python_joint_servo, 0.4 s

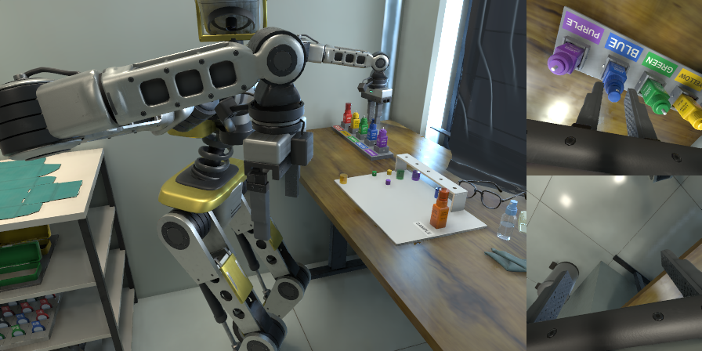R joints 33 101 -13 127 -70 100 -145, 282 -370 287, 0 0 -100, 0 100 0, 110. L joints 107 100 -115 84 88 -82 33, 289 612 116, 0 0 -100, -74 67 0, 27. Torso joints 383. Base. Camera 451 -810 569, -36 82 -44, 92 38 -3
right.servo_j([0.573, 1.761, -0.235, 2.222, -1.230, 1.742, -2.538])
right.gripper.move(0.110)
left.servo_j([1.861, 1.748, -2.002, 1.468, 1.536, -1.423, 0.570])
left.gripper.move(0.027)
torso.move(0.383)
base.move(0.000, 0.000, 0.000)

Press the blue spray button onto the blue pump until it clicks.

left.servo_j([1.841, 1.746, -1.987, 1.468, 1.540, -1.418, 0.332])
left.gripper.move(0.009)
